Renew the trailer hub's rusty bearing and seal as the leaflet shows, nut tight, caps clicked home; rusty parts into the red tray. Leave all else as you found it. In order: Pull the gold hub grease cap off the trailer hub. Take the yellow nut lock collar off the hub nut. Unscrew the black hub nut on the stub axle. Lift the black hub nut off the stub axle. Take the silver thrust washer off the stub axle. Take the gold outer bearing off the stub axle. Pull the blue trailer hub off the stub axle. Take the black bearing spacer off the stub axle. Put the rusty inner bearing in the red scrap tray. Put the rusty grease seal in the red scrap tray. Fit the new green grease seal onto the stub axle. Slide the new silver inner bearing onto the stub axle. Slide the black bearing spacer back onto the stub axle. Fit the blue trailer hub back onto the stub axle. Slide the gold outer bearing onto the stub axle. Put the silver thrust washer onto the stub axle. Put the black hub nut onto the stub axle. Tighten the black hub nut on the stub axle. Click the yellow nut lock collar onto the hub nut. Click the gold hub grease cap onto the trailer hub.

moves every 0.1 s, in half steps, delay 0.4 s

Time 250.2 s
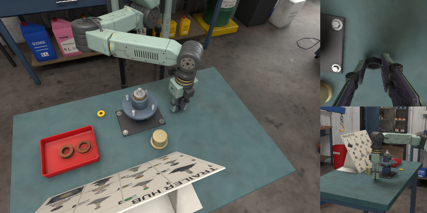C554 R529653361500600500586500552029e446602395

hold
hold
hold
hold
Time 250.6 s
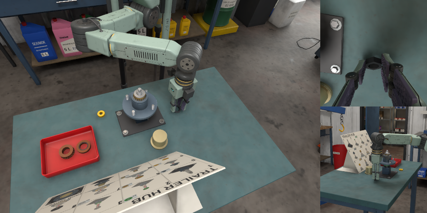C554 R529653361500600499586500552029e446602395

hold
R500500500500500500517
hold
hold
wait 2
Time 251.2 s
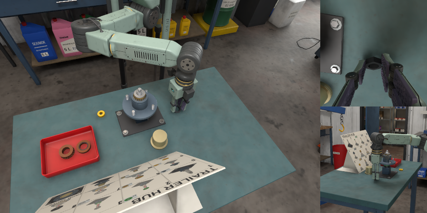C554 R529653361500600500586500552029e446602395

hold
hold
hold
R500508500
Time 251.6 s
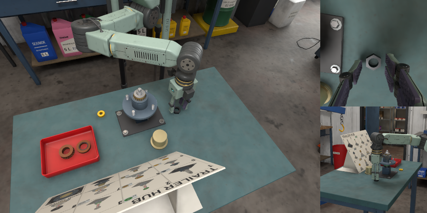C554 R529653361500600500586500552046e446602395

R499516498500502500500
R499518498
R500514500
R500508500
hold
R500500500
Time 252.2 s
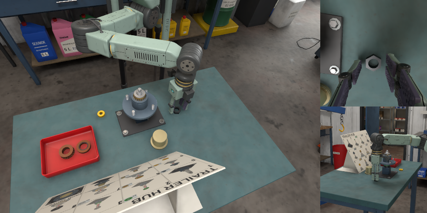C554 R529654361500600500586500552046e446603395

R500500500500500500472
hold
hold
hold
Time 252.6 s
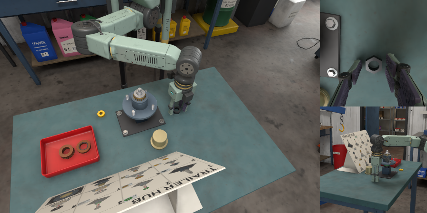C554 R529657361500600500586500551046e446604395

hold
hold
hold
hold
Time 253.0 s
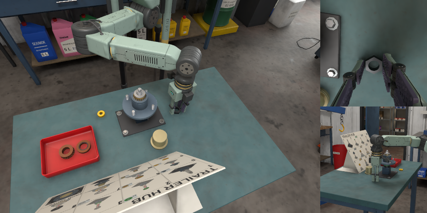C554 R529657361500600500586500551031e446604395

hold
hold
R500480500
R498458501
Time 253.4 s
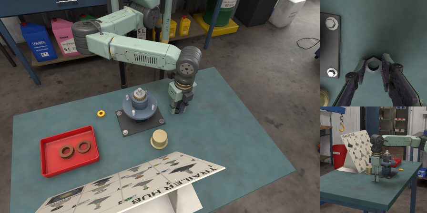C554 R529657361500600500586500551029e446604395

R495428504
R487408506
R477396509
R467396514
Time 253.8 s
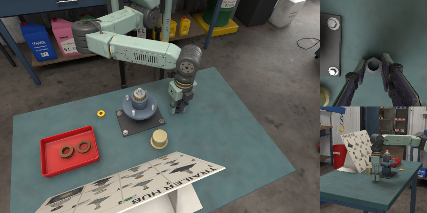C554 R529654361500600500586500551029e446603395

R453400513
R441406510
R426414502
R419428492
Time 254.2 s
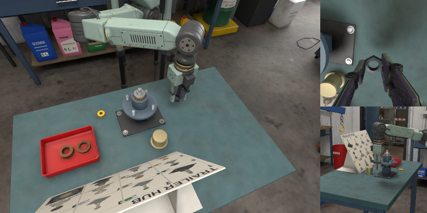C554 R526635362500600500586500551029e445595397

R412440473500498500500
R411456458
R425482449
R444502447501500502500
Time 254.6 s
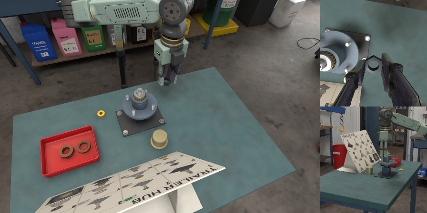C554 R512616364500600500586500551029e440588404

R468516460
R484520476
R496514491
hold
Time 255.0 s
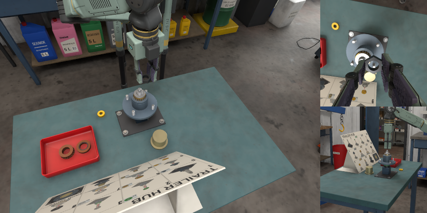C554 R496608355501600500586499552029e435587409

hold
hold
R500502500
R502506499e499496503
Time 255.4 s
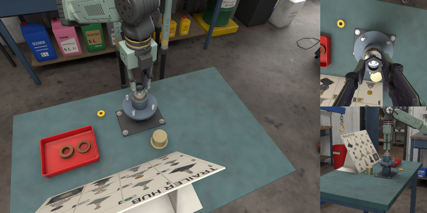C554 R492611351500600500586500552029e434589408

R502510499
R500510500
R500510500
R500510500
R500510500
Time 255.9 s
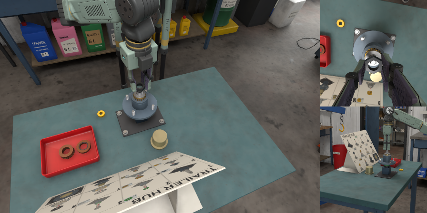C554 R493612351500600500586500552029e434589408

R500510500
R500510500
R500510500
R500508500
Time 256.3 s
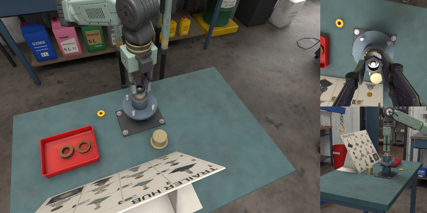C554 R493614351500600500586500552029e434590408

hold
hold
R500500500500548500500
R500502500500594500500
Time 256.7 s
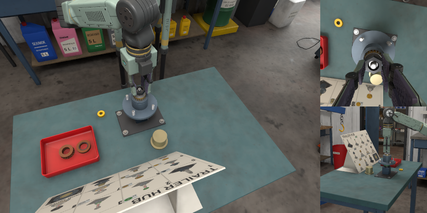C554 R493616351500600500586500552029e433591408

R500502500500616500500
R500502500500618500500
R500502500500616500500
R501502502500618500500e503458525
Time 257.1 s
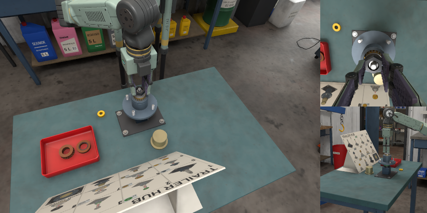C554 R493617351500600500591500542029e433590409

R501502502500616500500
R501502502500618500500e502482510
R501502502500616500500
R502502499500618500500e500502500
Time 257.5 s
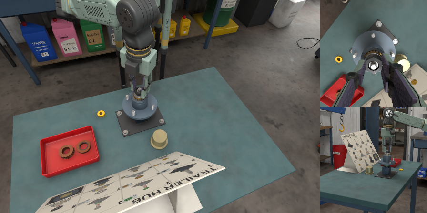C554 R492617351500600500587500451029e433584412

R502502499500618500500e500502500
R502502499500618500500e498508496
R502502499500616500500e498498501
R502502499500618500500e499502498
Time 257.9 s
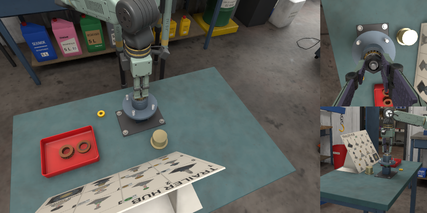C554 R492617351500600500531500405029e434578415

R502502499500618500500e499504498
R502502499500618500500e499504498
R502502499500618500500e500500500
R502502499500618500500e500500500
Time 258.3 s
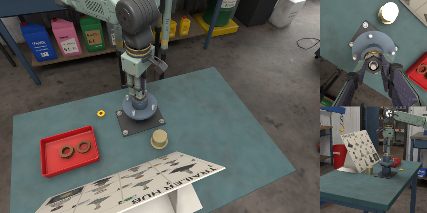C554 R492617351500600500441500419029e434578415

R501502497500618500500e498508496
R501502497500616500500e500500500
R501502497500618500500e500502500
R499502498500618500500e501498502
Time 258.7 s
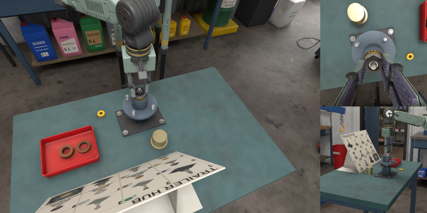C554 R492617351500600500400500491029e433578415

R499502498500618500500e498506496
R499502498500618500500e500498500
R499502498500618500500e499502498
R500502500500608500512e501496502
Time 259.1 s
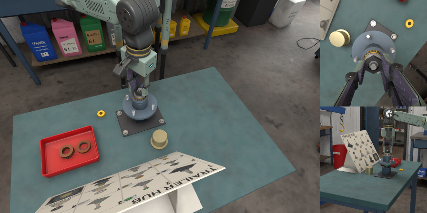C554 R493617351500600500427500569029e434578415

R500502500500570500500
R500500500500528500500
R500498500500504500500
R499500498500492500500
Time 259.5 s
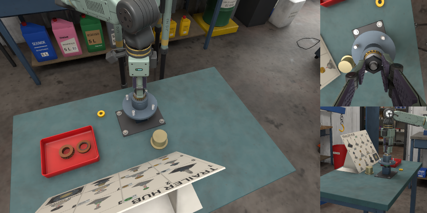C554 R493617351500600500502500600029e433578415

R500500500500452500500
R500500500500408500500
R500500500500382500500
R500500500500380500500
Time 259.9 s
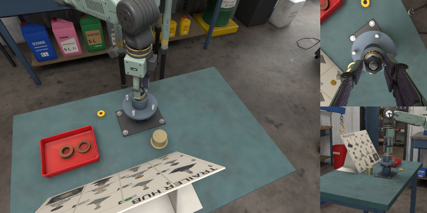C554 R493617351500600500524500597041e434577416

R500500500500380500500
R500500500500378500500e500524487
R500502500500378500500e501512493
R500500500498380501500e500498500
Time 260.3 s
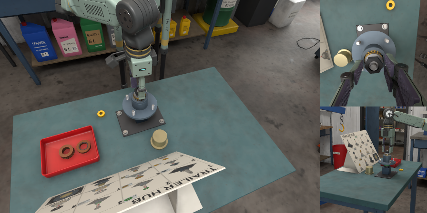C554 R492617351500600500460500592041e433582413

R500500500498380501500e500498500
R500500500500380500500e501504497
R500500500500380500500e501504497
R500500500500380500500e500500500
